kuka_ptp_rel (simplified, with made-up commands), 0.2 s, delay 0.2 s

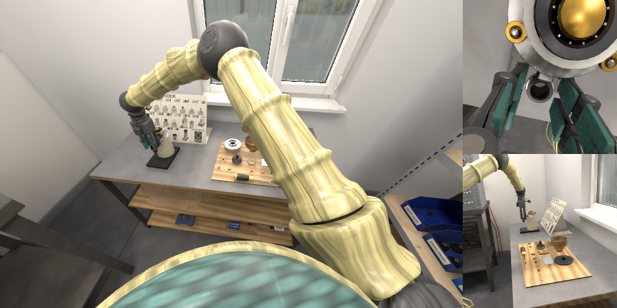R joints 119 -9 43 70 -39 -61 78, 816 218 144, 1 0 -100, -43 -90 -1, 37. Torso joints 614. Camera 129 -21 666, 69 -18 -70, -26 -97 0

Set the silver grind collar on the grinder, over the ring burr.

PTP_REL {A1 3.32, A2 1.57, A3 0.22, A4 5.87, A5 0.30, A6 1.82, A7 1.86}
